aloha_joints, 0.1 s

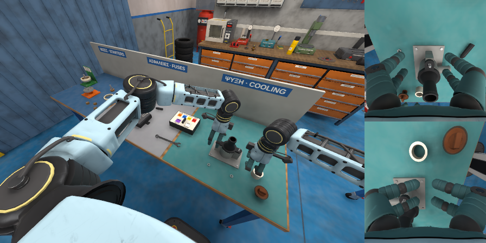R joints 87 33 -100 96 86 -78 -116, 479 -107 982, 1 0 -100, -100 1 -1, 18, tips 19 -16 108, 19 18 108, -19 18 108, -19 -18 108. L joints 92 20 -104 78 95 -78 -123, 524 68 1003, 0 0 -100, 100 -1 0, 72, tips 19 43 128, 19 -46 131, -19 -45 130, -19 44 129. Torso joints 793. Base. Head 29 46. Camera 125 40 1494, 61 34 -72, 49 -87 0
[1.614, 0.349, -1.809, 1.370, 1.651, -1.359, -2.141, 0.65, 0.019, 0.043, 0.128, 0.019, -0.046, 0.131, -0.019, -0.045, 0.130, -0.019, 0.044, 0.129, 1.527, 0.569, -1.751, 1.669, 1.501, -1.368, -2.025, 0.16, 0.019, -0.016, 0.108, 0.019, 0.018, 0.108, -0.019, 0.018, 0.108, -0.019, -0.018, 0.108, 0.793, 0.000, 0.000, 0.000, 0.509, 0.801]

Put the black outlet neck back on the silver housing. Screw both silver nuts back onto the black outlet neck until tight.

[1.634, 0.464, -1.835, 1.653, 1.604, -1.335, -1.969, 0.40, 0.019, 0.028, 0.112, 0.019, -0.029, 0.113, -0.019, -0.028, 0.113, -0.019, 0.028, 0.112, 1.506, 0.580, -1.767, 1.779, 1.461, -1.354, -1.919, 0.15, 0.019, -0.018, 0.109, 0.019, 0.018, 0.109, -0.019, 0.018, 0.109, -0.019, -0.017, 0.109, 0.792, 0.000, 0.000, 0.000, 0.509, 0.801]
